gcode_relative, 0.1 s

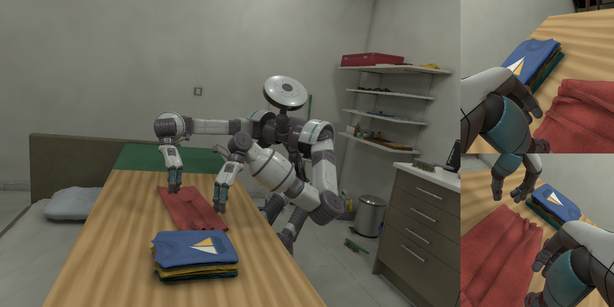R 884 -21 100, -1 -3 -100, 43 90 -3, 36, tips 21 30 153, 30 86 154, 6 86 155. L 824 204 87, -1 -1 -100, -87 -49 1, 37, tips 21 -29 153, 30 -86 155, 6 -86 154. Base. Camera 1663 956 551, -73 -64 -22, -68 73 11

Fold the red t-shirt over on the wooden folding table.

T1 G91 G1 X7.8 Y14.7 Z0.2 A0.3 B-0.3 C2.2 S36.3
T2 G91 G1 X-0.2 Y1.8 Z-1.5 A0.0 B-0.1 C1.6 S36.3
